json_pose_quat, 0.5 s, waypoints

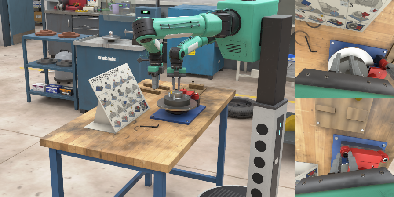R 433 94 108, -1 0 -100, -84 -55 1, 19. L 430 302 166, 0 0 -100, 24 -97 0, 24. Base. Camera -921 2082 806, 59 -75 -30, -78 -62 0
{"right": {"position": [0.433, 0.094, 0.108], "rotation": [0.002, 0.880, -0.475, -0.004], "gripper": 0.019}, "left": {"position": [0.430, 0.302, 0.166], "rotation": [0.002, 0.992, 0.123, -0.002], "gripper": 0.024}, "base": [0.000, 0.000, 0.000]}

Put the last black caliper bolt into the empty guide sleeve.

{"right": {"position": [0.442, 0.061, 0.138], "rotation": [-0.001, 0.927, -0.376, -0.005], "gripper": 0.028}, "left": {"rotation": [0.002, 0.992, 0.123, -0.001]}}
